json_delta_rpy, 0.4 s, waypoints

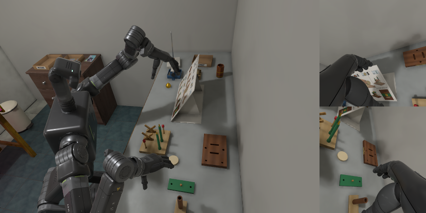R 361 -362 235, 12 -9 -99, 81 59 4, 96, tips 15 -12 123, 21 106 124, 4 106 125, -13 107 122, -28 104 102. L 505 24 421, 0 0 -100, -100 0 0, 96, tips 15 12 123, 21 -106 124, 4 -106 125, -13 -107 122, -28 -104 102. Base. Camera 374 -771 925, 8 75 -66, 97 -20 -12

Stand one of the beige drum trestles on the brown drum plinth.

{"right": {"position": {"x": 0.6, "y": -1.7, "z": -17.7}, "rotation": {"roll": -0.9, "pitch": -0.6, "yaw": 3.0}, "thumb": {"thumb_x": -0.1, "thumb_y": 0.1, "thumb_z": 0.0}}, "left": {"position": {"x": -1.1, "y": 0.2, "z": 0.7}, "rotation": {"roll": 0.0, "pitch": -0.1, "yaw": 0.0}}, "base": {"forward": 0.0, "left": -0.2, "turn_left": 0.0}}
